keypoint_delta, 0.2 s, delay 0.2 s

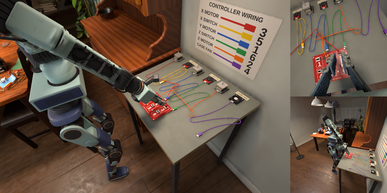R -2 598 516, 45 84 30, 49 4 -87, 18. Base. Camera 1507, -9 73 68, 99 12 0

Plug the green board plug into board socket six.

R548459522451527471449527470 B500500500
